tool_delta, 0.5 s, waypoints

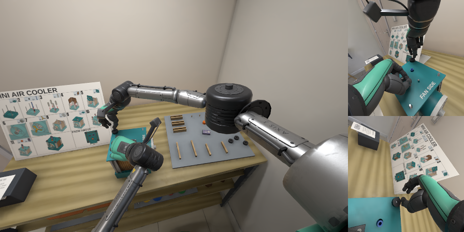R -271 445 420, -1 100 -1, -94 -1 34, 18, tips 16 37 121, 24 70 125, 6 71 125, -10 40 66, -21 39 60. L -178 456 324, -10 86 50, 94 24 -23, 0, tips 21 -43 120, 17 -52 122, 6 -45 64, -10 -42 57, -22 -41 52. Base. Head -14 41. Camera 616, 0 67 74, 100 0 0

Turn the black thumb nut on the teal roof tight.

R514485503500501500518t498482504m500500500r500500500l501500499 L492501517499497500501t495499500i500504499m500500501r500500501l501500501 B500500500 E501500
